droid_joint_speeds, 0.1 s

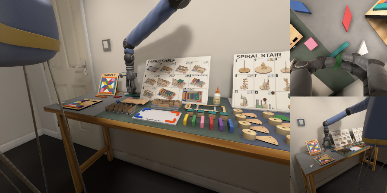R joints 86 43 -113 97 -65 -6 121, 750 -288 22, 1 0 -100, 92 39 1, 13, tips 0 -19 159, 15 17 160, -15 17 160. Torso joints 782. Camera -227 -426 254, 96 4 -26, 2 -100 -5

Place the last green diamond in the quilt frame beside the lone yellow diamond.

[0.11, -0.24, -0.19, 0.34, 0.10, -0.03, -0.68, 1.00, 0.000, 0.000, 0.000, 0.000, 0.000, 0.000, 0.000, 0.000, 0.000, 0.011]
